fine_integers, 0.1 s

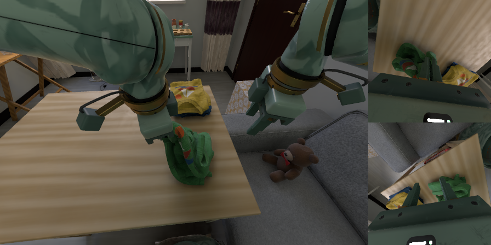R 422 -203 174, 15 0 -99, -93 33 -14, 51. L 416 34 165, 18 0 -98, 95 25 18, 4. Base. Head -6 49. Camera 229 -8 410, 66 -6 -75, -10 -100 0
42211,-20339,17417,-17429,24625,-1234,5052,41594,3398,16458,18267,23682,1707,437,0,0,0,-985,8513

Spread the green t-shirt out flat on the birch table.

42218,-20332,17420,-17428,24624,-1237,5052,42447,3806,21095,18206,22706,2670,0,-3,-5,2,-989,8513
